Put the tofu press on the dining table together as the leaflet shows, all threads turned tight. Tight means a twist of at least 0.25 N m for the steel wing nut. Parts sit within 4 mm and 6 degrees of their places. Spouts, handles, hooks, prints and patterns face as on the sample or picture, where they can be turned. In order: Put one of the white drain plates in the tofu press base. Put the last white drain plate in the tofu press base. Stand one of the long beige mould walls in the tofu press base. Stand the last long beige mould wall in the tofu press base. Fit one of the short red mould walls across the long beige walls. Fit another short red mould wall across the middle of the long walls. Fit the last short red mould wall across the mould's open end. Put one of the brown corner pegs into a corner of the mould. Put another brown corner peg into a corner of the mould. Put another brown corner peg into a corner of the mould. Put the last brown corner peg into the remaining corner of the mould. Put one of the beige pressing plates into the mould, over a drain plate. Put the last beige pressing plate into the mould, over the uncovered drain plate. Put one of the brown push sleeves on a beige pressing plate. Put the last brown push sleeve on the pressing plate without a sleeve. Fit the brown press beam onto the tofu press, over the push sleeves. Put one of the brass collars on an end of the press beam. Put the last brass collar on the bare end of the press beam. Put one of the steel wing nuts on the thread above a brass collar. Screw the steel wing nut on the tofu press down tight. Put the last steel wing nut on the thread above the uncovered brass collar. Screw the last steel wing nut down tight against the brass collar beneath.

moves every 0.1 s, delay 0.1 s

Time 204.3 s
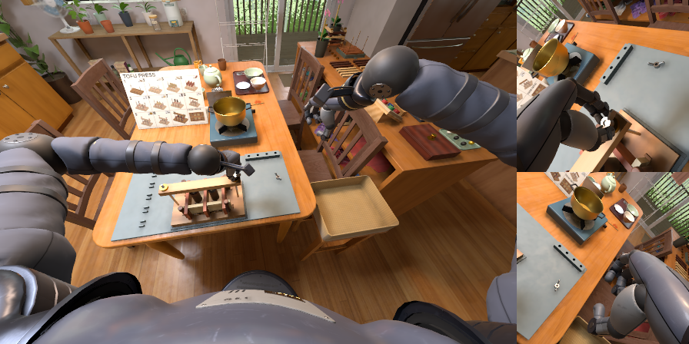C555 R540585344500600500464500593022t517521606i517573608m506544574r490540566l479539560e620554285 L479629336499600500466499406009t516467625i523442626m506443625r490457556l478458551e392565300

L500502498500540499500
L500501499499536500500t499485495
L500501498499533500500
L500501499500531499500
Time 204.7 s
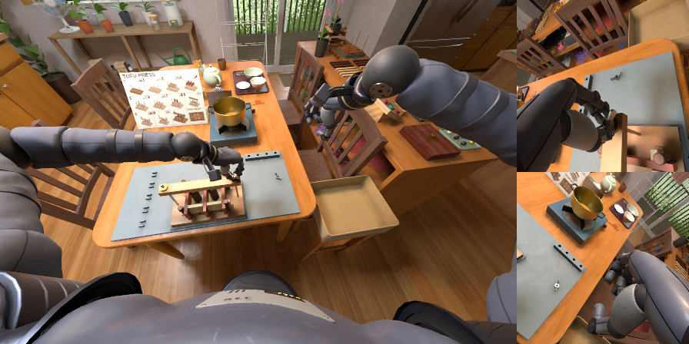C555 R540585343500600500464500593022t517521606i517573608m506544574r490540566l479539560e619553285 L479629336499600500417499444009t515466624i524442625m506443625r490457556l478458551e387556296

L500501499500529499500
L500501499500522500500
hold
L500501499500503500500
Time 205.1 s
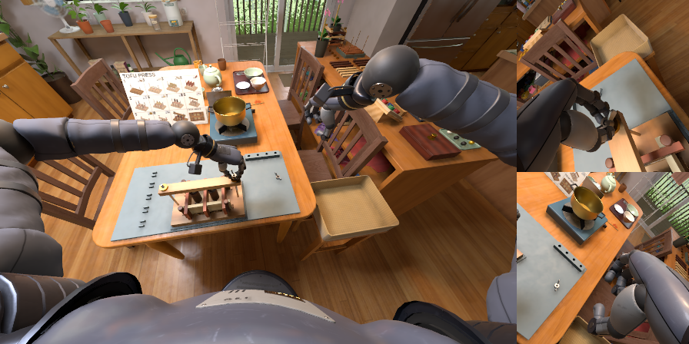C555 R540584343500600500464500593022t517521606i517573608m506544574r490540566l479539560e619553285 L479629336500600501402500481009t515466624i524443625m507443625r490457556l478458551e389555298

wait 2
Lm499508497
L500500499t500493498i499503499m500504499
Lt500501500i500499500m500499500
L500499499t500502500i500498500m500498500
Lt500503500i500497500m500497500
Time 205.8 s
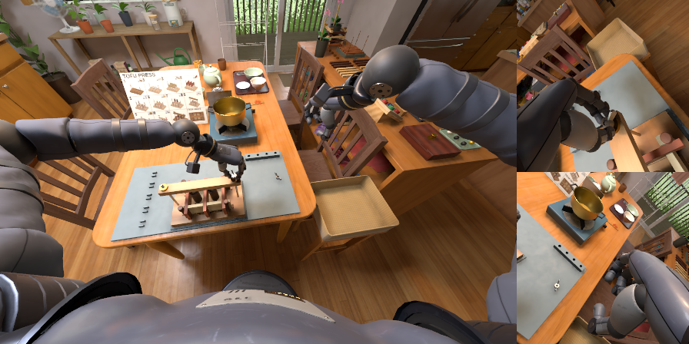C555 R540585343500600500464500593022t517521606i517573608m506544574r490540566l479539560e619553285 L479629336500600501401500484010t515467624i524442625m506442626r490457556l478458551e389556298

Lt500503500i500496500m500496500
L500498501t500508500i500491500m500490499r500502502l500501502
L501498506t500515500i500484500m500482499r500501504l501503503
L503498511i500485500m500484500r500503504l501502505
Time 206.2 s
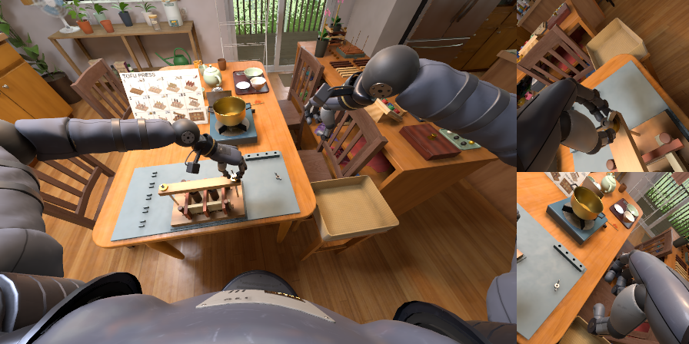C555 R540584343500600500464500593022t517521606i517573608m506544574r490540566l479539560e619553285 L479628336500600500401500484020t515472625i524437625m506437625r490457556l478459551e389556298

L508499512m500490500r500501506l500501503
L511500512m500497500r500501503l500500502
L508500507r500500502l500500502
Lr500500502
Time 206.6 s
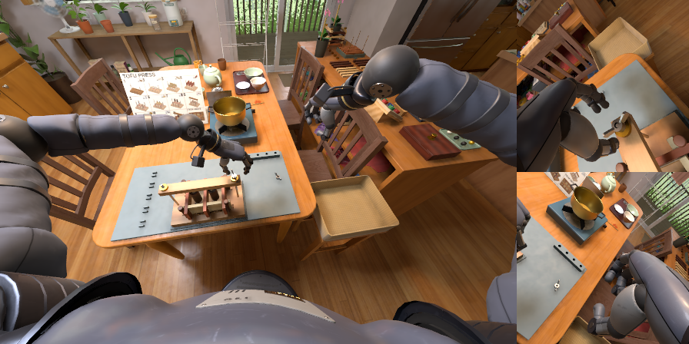C555 R540585343500600500464500593022t517521606i517573608m506544574r490540566l479539560e619553285 L482628341500600500401500484048t515484624i524422625m506421625r490460562l478461556e392556301

Ll501500502
Lr500500502l501500502
L502500501500499500500r500500502
L512500505499496500500
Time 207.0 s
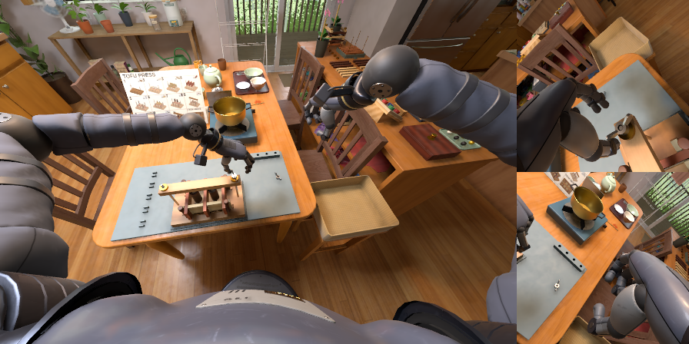C555 R540584343500600500464500593022t517521606i517573608m506544574r490540566l479539560e619553285 L482628341500600501401500484049t515485624i524422625m506421625r490460564l479461558e393556302

L523500507500493500500l500500501
L526500499500492500500t500497500
L522500487500492500500t500495499
L510500478500491500500t501494499
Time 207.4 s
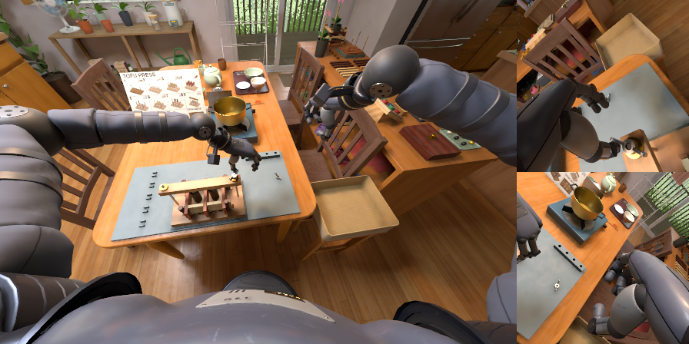C555 R540585343500600500464500593022t517521606i517573608m506544574r490540566l479539560e620553285 L490628343500600500403500475052t514489625i524422625m506421625r490460566l479461559e398555306

L496500474500491500500t503494500
L482500480500491499500e479496485
L472501490500491500500t504499501e477497482
L471501505500491500500t504503501
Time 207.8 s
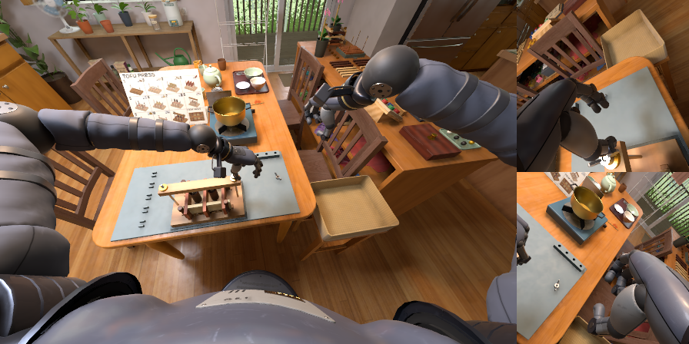C555 R540585343500600500464500593022t517521606i517573608m506544574r490540566l479539560e619554285 L489628334500600500407500463043t513480624i524422625m506421625r490460566l478461560e394553303

L476502518500492500500t502505500
L489501528500492500500t500506500
L502500530500491500500t497506500
L515500524500491500500
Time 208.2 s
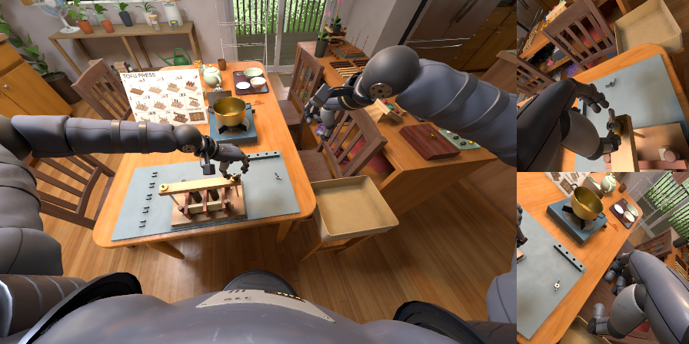C555 R540584344500600500464500593022t517521606i517573608m506544574r490540566l479539560e620554285 L480628341500600500413500451047t520483624i524422625m506421625r490460566l478461560e390553299

L524500514500492500500t495500500
L526500499501492500500t496497500e518502514
L523500486501492500500t498495500
L512499477500492500500t501494500
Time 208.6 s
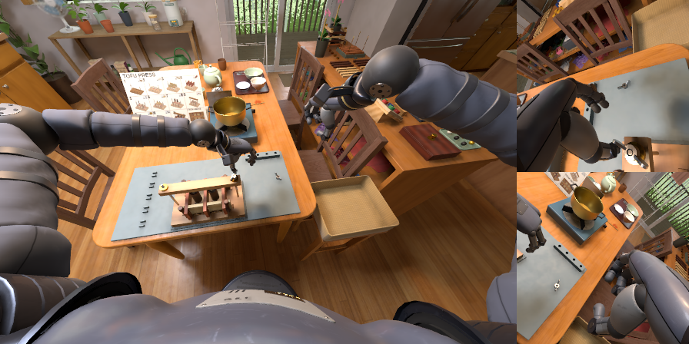C555 R540585343500600500464500593022t517521606i517573608m506544574r490540566l479539560e619553285 L488629346500600500420500440053t513490624i524422625m506421625r490460566l478461560e397554305

L498499473500491500500t503494500
L484500477500491500500t505497500
L474501485500492500500t505500500
L470501499500492500500t505503500
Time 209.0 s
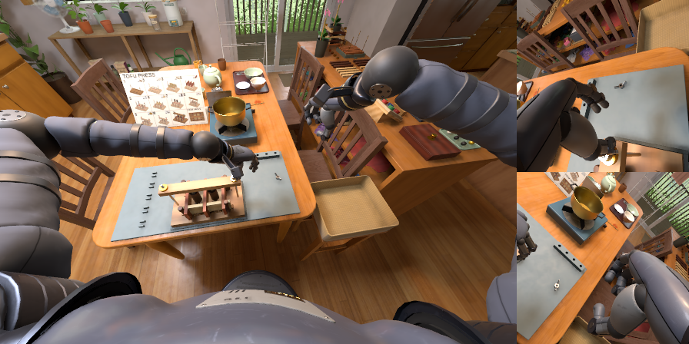C555 R540585343500600500464500593022t517521606i517573608m506544574r490540566l479539560e619554285 L488628337500600500428500430043t512480624i524422625m506421625r490460566l478461560e394557303

L473502513500491500500t502505501e486497488
L484501525500491500500t499506501
L497500530500492500500
L511500525500492500500t496502500
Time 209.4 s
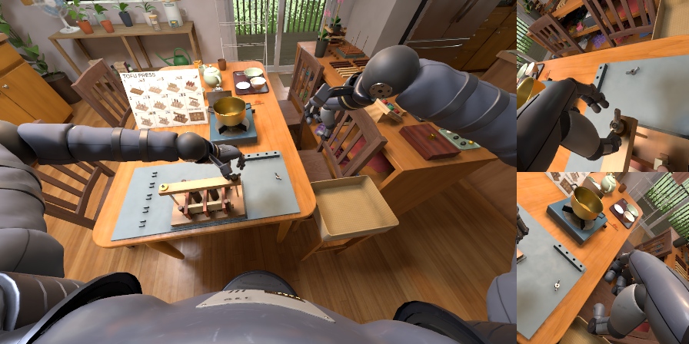C555 R540584344500600500464500593022t517521606i517573608m506544574r490540566l479539560e620554285 L478629342500600500438500421048t519485625i524422625m506421625r490460566l478461560e389556299

L521500517500492500500t496498499
L525500503500492500500t497496499
L524500489500491500500t499494499
L514500477500491500500t501495500e511504507
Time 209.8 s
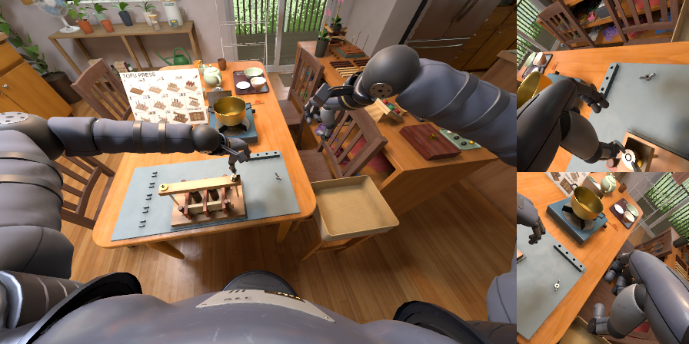C555 R540584343500600500464500593022t517521606i517573608m506544574r490540566l479539560e619553285 L485629349500600500449500414052t513489624i524422625m506421625r490460566l478461560e397558305

L502500471500492500500t504496500
L488500474500492500500t505498501
L476501481500491500500t506502501
L470501495500491500500t504504501
